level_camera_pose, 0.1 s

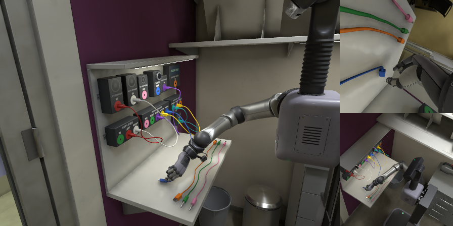R -26 491 723, -76 59 28, -20 20 -96, 13, tips 13 21 105, 13 58 106, 5 36 63, -9 34 55. Base. Camera 534, -1 30 96, 100 4 0
R493623431424559528480520404013t500500500i500500500m500500500r500500500 B500500500

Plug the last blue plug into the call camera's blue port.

R491626431427559534480529406013m499500500r500499501
